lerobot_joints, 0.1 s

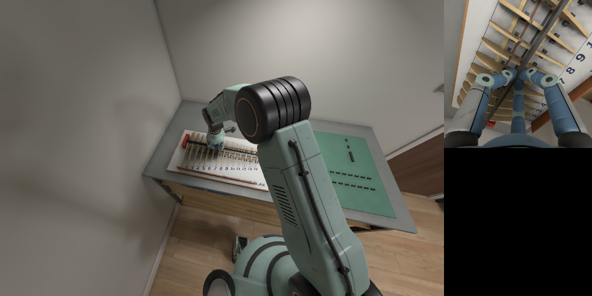R joints -37 48 87 -7 40 -137, 465 343 65, 5 -1 -100, -100 2 -5, 0, tips 0 -10 147, 7 4 146, -5 4 146. Torso joints 319. Base. Camera 37 224 737, 53 11 -84, 20 -98 0
{"j1.pos": -36.8, "j2.pos": 48.3, "j3.pos": 86.6, "j4.pos": -7.3, "j5.pos": 40.0, "j6.pos": -136.8, "grip.pos": 0, "thumb_x.pos": 0.0, "thumb_y.pos": -9.8, "thumb_z.pos": 147.3, "index_x.pos": 6.8, "index_y.pos": 4.2, "index_z.pos": 145.6, "middle_x.pos": -5.3, "middle_y.pos": 4.3, "middle_z.pos": 146.1, "t1.pos": 318.6, "forward.pos": 0.0, "left.pos": 0.0, "turn_left.pos": 0.0}

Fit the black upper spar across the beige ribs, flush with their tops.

{"j1.pos": -36.8, "j2.pos": 48.3, "j3.pos": 86.7, "j4.pos": -7.3, "j5.pos": 39.9, "j6.pos": -136.8, "grip.pos": 4, "thumb_x.pos": 0.0, "thumb_y.pos": 10.3, "thumb_z.pos": 135.3, "index_x.pos": -0.3, "index_y.pos": -9.7, "index_z.pos": 138.5, "middle_x.pos": 3.7, "middle_y.pos": -11.6, "middle_z.pos": 136.8, "t1.pos": 318.6, "forward.pos": -0.1, "left.pos": 0.0, "turn_left.pos": 0.0}
